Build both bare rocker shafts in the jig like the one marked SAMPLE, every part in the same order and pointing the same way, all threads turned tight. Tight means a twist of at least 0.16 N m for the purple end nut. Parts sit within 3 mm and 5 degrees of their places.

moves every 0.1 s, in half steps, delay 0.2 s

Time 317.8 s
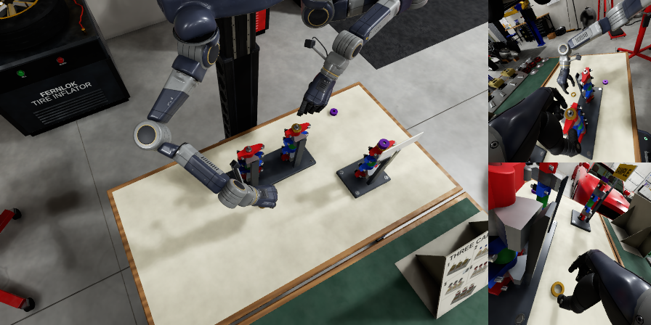C560 R512756361496599517598500522033t515514624i515580626m506544574r490541566l479539560e426689383 L545702422473595512541500591028t516483607i516423608m506456574r490459566l478461559e629640489

L531506550493544488500
L533510551492546489500e492536554
L533510551491544491500e489534557
L530510545491538491500e489530550
L524510538493532492500e490520535
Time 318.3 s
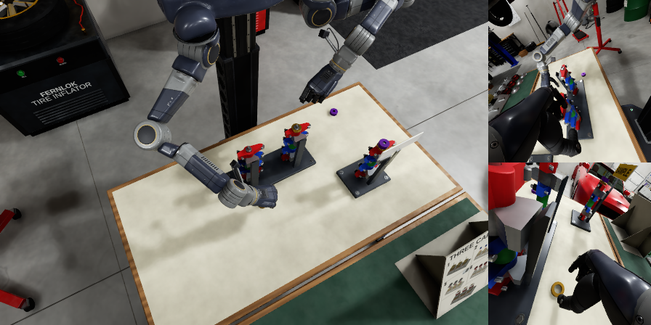C560 R512756361496599517598500522033t515514624i515580626m506544574r490541566l479539560e426689383 L553704436487598514573500569028t516483607i516423608m506456574r490460566l478461559e628650504

L516508527495524496500
L510504516496514498500
L505502509
L502500505501502498500
L499500502
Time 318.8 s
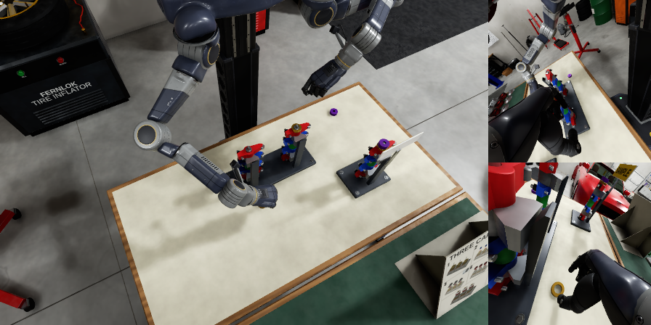C560 R512756361496599517598500522033t515514624i515580626m506544574r490541566l479539560e426689383 L559706443493599510586501551028t516483607i516423608m506456574r490460566l478461559e625656515

hold
hold
Lt501502504i500497506m500500504
Lt503509512i501488514m499496522
Lt500518516i503478515m498472543
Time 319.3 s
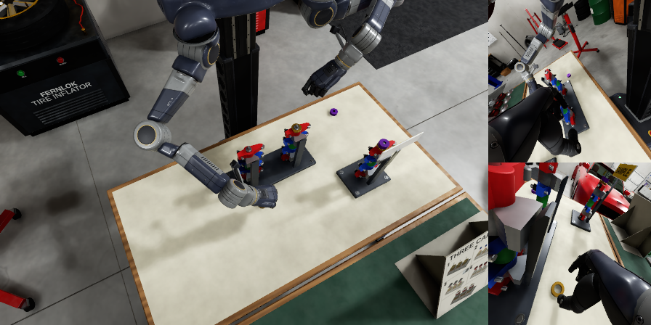C560 R512756361496599517598500522033t515514624i515580626m506544574r490541566l479539560e426689383 L559706443494599511586500551029t516483608i516422610m506456575r490460566l478461559e625656514

Lt497524512i505478509m499449543
Lt499518505i505489503m501446525
Lt499510500i505496500m502468506
Lt500504499i503498500m501484500
hold
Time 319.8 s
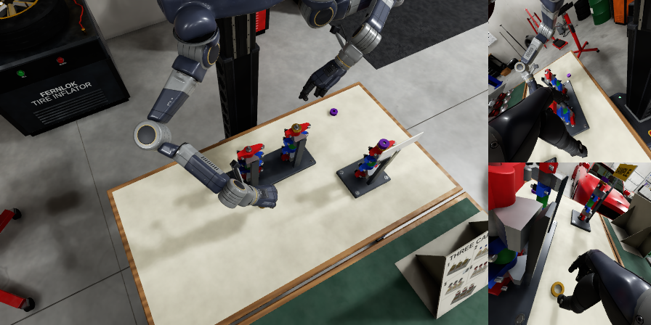C560 R512756361496599517598500522033t515514624i515580626m506544574r490541566l479539560e426689383 L559706443494599511586500551096t516510624i522396625m506400626r490460566l478461559e625656514

Lt499498501i501501501m501500500
L502502505500502500500t499489501i500509500m500511499
L506508510497508501500t500488501i500512500
L516518517497516501500t500488501i500512500m500512500
L527530526496524498500t500493500i500512500m500513500
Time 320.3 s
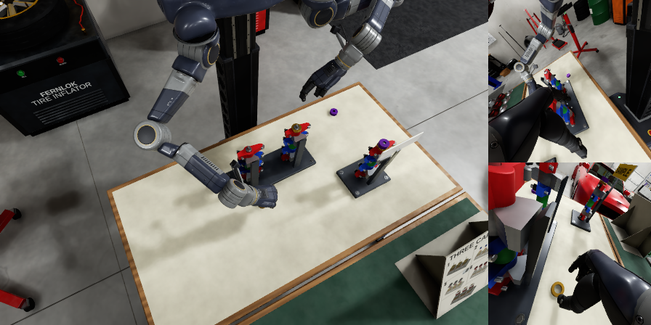C560 R512756361496599517598500522033t515514624i515580626m506544574r490541566l479539560e426689383 L560707444494599510588500548085t515504624i523405625m506404625r490460566l478461559e625657516

L538542536495532497500i500513500m500512500e484520534
L546552544495538497500t500497498i500505500m500510500e481520535
L551562546495544497500t500491499i500504500m500505500e484522525
L553566547495546497500t500498500m500501500e486522520
L551568546494546499500t500495501i500506500m500503500r500500499l501500499e489516515
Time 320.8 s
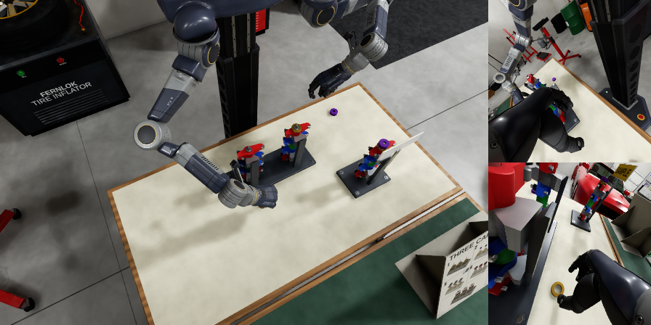C560 R512756361496599517598500522033t515514624i515580626m506544574r490541566l479539560e426689383 L571720453498600507598501519058t515492624i524419625m506420625r490460566l478461559e620664524

L550568544494546499500t500495500i500501500m500501500r500500501l501500500
L549574541494546499500t500495500
L548580538496544500500t500500499i500499500l500500501
L545586537496542500500t500499500e505518485
L543588531496542498500
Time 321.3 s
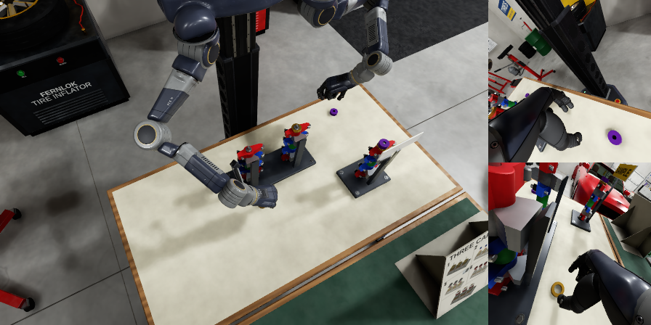C560 R512756361496599517598500522033t515514624i515580626m506544574r490541566l479539560e426689383 L585740465500600502597501477051t515487624i523422625m506421625r490460567l479461559e617669526

L536584526498536499500t500498500r500500499
L529576523498530499500
L519558516498520499500
L509538509500510500500
L503518504500504500500
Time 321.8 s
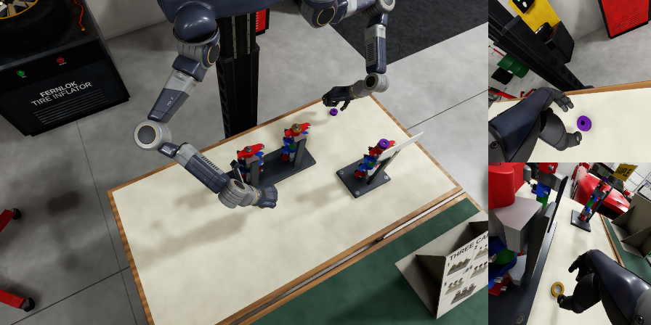C560 R512756361496599517598500522033t515514624i515580626m506544574r490541566l479539560e426689383 L594762472500600500586500448049t515485624i523422625m506421625r490460566l479461560e619676521

L499506502
hold
hold
L497500501t500499500i500501500m500501500
L500510500t500495500i500505500m500505500
L501520498499500497500
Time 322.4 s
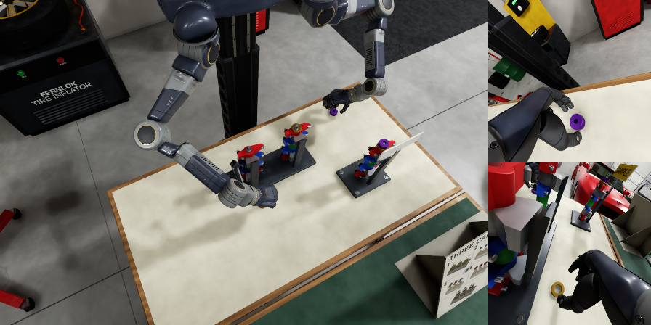C560 R512756361496599517598500522033t515514624i515580626m506544574r490541566l479539560e426689383 L594764472500600500585500447049t515485624i523422625m506421625r490460566l479461560e619677520

L501522498t500496500i500505500m500505500
L498518499t500496500i500505500m500505500
L497510501i500505500m500505500
Lt500496500i500505500m500505500
Lt500496500i500505500m500505500
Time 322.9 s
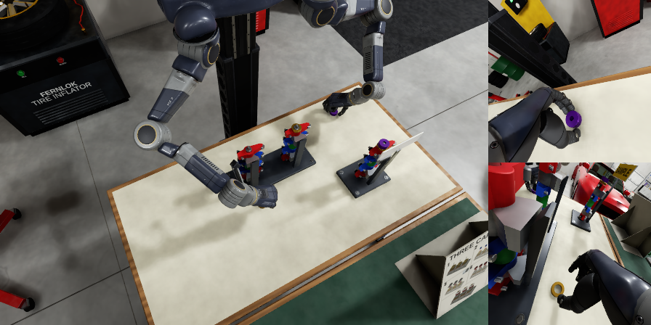C560 R512756361496599517598500522033t515514624i515580626m506544574r490541566l479539560e426689383 L595769471501600500585499447034t515479624i523430625m506430625r490460566l479461560e618680519

Lt500496500i500505500m500505500
Lt500501500i500500499m500505500
Lt500497499i500502499m500501499
Lt501489498i499505499m500502499r500500498l500500498
L499498502t501486497i499506499m500503498r500500497l501500497
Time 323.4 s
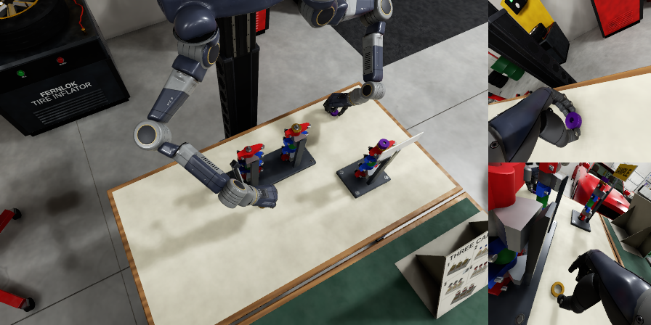C560 R512756361496599517598500522033t515514624i515580626m506544574r490541566l479539560e426689383 L595769472501600500585499447029t515478624i524433625m506435625r490460566l479461560e618680519

L499490502r500500497e507488494
L499478502i499507498m500505498r500500497l501499497e507482499
L498466499r500500497
L495458497500496500500r500500497l500500498
L485454489500488500500r500500497l500500498
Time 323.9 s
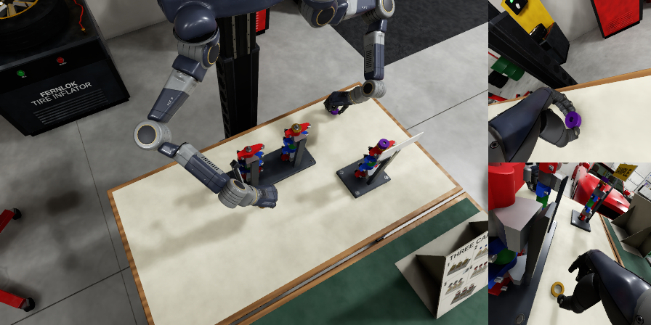C560 R512756361496599517598500522033t515514624i515580626m506544574r490541566l479539560e426689383 L595765471501600500585499447027t515476624i524434625m506434625r490460561l479460555e619676519

L475452477500480500500i499508498l500500498
L468446465500472500500t501488497m500506498r500499497l500499498
L461440457500464500500l500499498
L452436451500458500500t501487497
L449434445499454502500t501486497i499508498r499499499l500499499e501498503
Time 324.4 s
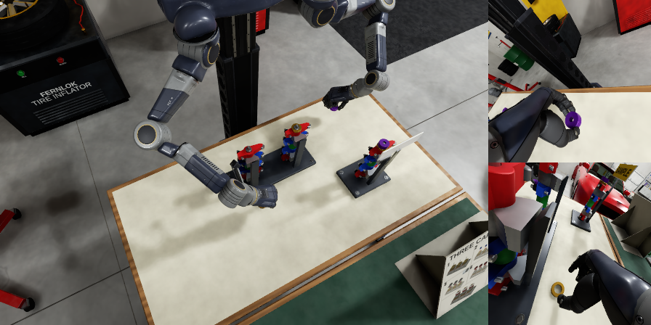C560 R512756361496599517598500522033t515514624i515580626m506544574r490541566l479539560e426689383 L588751464501600500594499466027t515476624i524434625m506435625r490459557l479459552e619674522

L446434441499452502500t501484497i499509498m500507498e504498495
L445436443500452500500r500499499e505502489
L447440444500452500500r500498499e507502486
L451442446500454500500t501484496
L453446449497456501500
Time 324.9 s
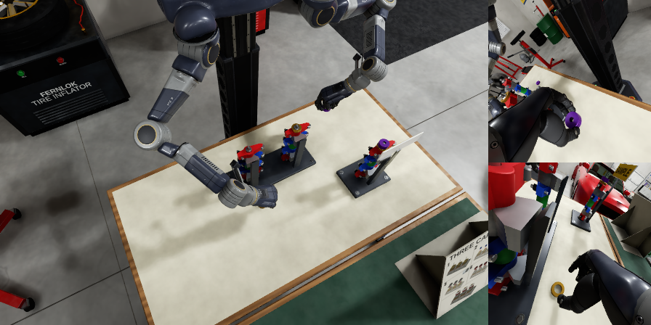C560 R512756361496599517598500522033t515514624i515580626m506544574r490541566l479539560e426689383 L575735449501600500600499506026t515475625i524434626m506435625r490458556l478458551e619674521

L455452454497458501500
L460458459500462500500
L464462463500466500500
L467464467499466502500e515486463
L467466467499466502500
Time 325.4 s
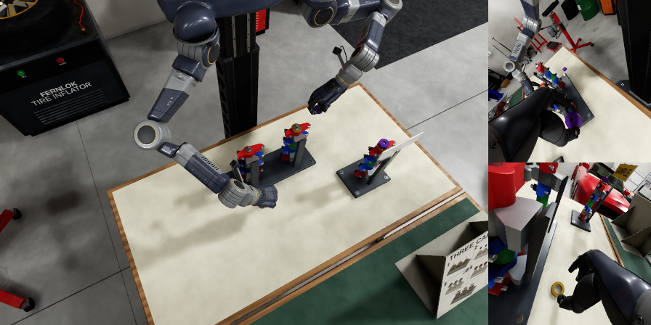C560 R512756361496599517598500522033t515514624i515580626m506544574r490541566l479539560e426689383 L563721435501600500589499546026t515475624i524434626m506435625r490457556l478458551e624673511

L467466467500466500500
L465466466500466500500
L465468466498466499500
L465468466498466499500
L469470468500466500500
